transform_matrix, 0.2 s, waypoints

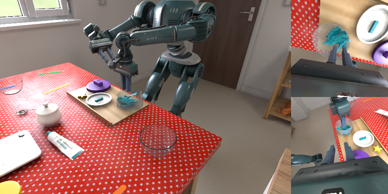R 518 -45 910, 10 82 -57, 99 -13 -1, 30. L 577 139 832, 0 0 -100, 0 -100 0, 18. Base. Camera 1056 683 1196, -65 -58 -50, -67 74 0
right matrix: 0.080 0.991 0.105 0.518 0.562 -0.132 0.816 -0.045 0.823 -0.006 -0.568 0.910; gripper: 0.030
left matrix: 1.000 0.002 0.003 0.577 0.002 -1.000 0.004 0.139 0.003 -0.004 -1.000 0.832; gripper: 0.018
base: 0.000 0.000 0.000

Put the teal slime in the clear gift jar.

left matrix: 0.999 0.032 0.002 0.580 0.032 -0.999 0.002 0.134 0.002 -0.002 -1.000 0.816; gripper: 0.015
base: 0.001 0.000 0.000
